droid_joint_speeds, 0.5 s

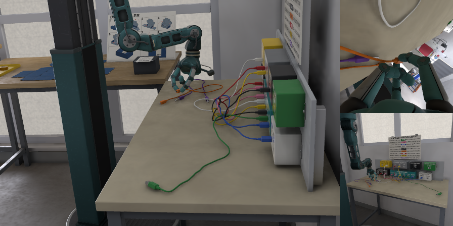R joints -31 0 97 -6 -102 133, 310 33 58, -17 -72 -68, -16 -66 74, 21, tips 0 29 105, 12 7 150, -11 6 149. Torso joints 775. Base. Camera 868 -1564 554, -34 88 -33, 94 33 -7

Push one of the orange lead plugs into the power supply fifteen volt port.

[-0.19, 0.07, 0.29, -0.37, -0.27, -1.10, 0.96, 0.000, 0.000, 0.000, 0.000, 0.000, 0.000, 0.000, 0.000, 0.000, 0.000, 0.000, 0.000, 0.000]
